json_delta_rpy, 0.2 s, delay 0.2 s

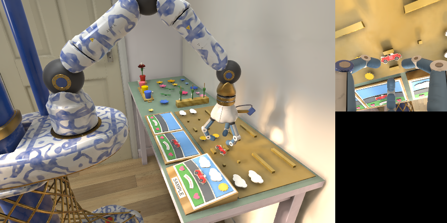R 547 -122 45, 1 0 -100, -75 -66 0, 47, tips 0 -32 133, 27 16 133, -27 16 133. Base. Camera 191 -660 470, 25 86 -44, 96 -29 -3

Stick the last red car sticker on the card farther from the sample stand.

{"arm": {"position": {"x": 0.3, "y": -0.3, "z": -3.9}, "rotation": {"roll": 0.3, "pitch": 0.0, "yaw": -7.2}}}
